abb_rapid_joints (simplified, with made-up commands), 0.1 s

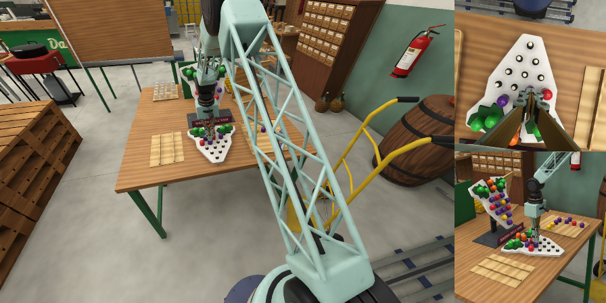R joints -7 51 87 0 41 7, 904 103 895, 0 0 -100, 0 100 0, 0. Torso joints 158. Camera 59 191 1591, 69 -17 -70, -23 -97 0
MoveAbsJ [-6.7,51.4,87.3,-0.1,41.3,6.8], v10, fine, tool0;
g_MoveTo 0.0;
Set_torso [158.3];

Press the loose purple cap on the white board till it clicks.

MoveAbsJ [-6.7,52.4,87.2,-0.1,40.5,6.8], v50, fine, tool0;
